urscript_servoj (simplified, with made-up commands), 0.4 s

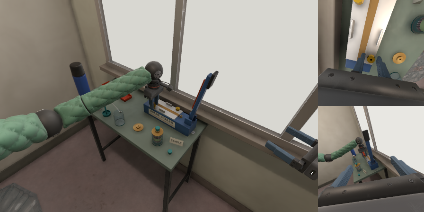R joints -1 27 22 119 -81 67 -47, 655 -392 991, 59 80 -7, 80 -59 -5, 110. L joints 49 22 -47 83 48 -104 116, 871 121 797, 0 0 -100, -97 24 0, 33. Torso joints 680. Camera 198 -157 1408, 71 26 -65, 36 -93 1
right: servoj([-0.0139, 0.4766, 0.3805, 2.0752, -1.4141, 1.1674, -0.8213])
right: rq_move(0)
left: servoj([0.8530, 0.3817, -0.8254, 1.4410, 0.8304, -1.8158, 2.0323])
left: rq_move(179)
set_torso([0.680])

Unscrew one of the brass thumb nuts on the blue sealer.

left: servoj([0.9438, 0.4456, -0.9886, 1.4369, 0.9704, -1.7267, 1.1435])
